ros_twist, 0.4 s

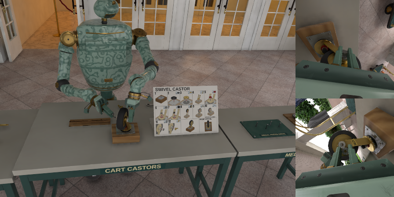R 550 -48 159, 85 49 -19, -30 15 -94, 20. L 633 48 165, 30 -21 -93, 81 -47 37, 15. Base. Camera 1624 -204 902, -82 28 -50, 29 95 6

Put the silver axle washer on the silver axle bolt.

right_twist: {linear: {x: 0.052, y: -0.028, z: 0.004}, angular: {x: 0.07, y: -0.05, z: 0.04}}
right_gripper: {position: 0.000}
left_twist: {linear: {x: 0.000, y: 0.000, z: 0.000}, angular: {x: 0.00, y: 0.00, z: 0.00}}
left_gripper: {position: 0.000}
cmd_vel: {linear: {x: 0.000, y: 0.000}, angular: {z: 0.000}}
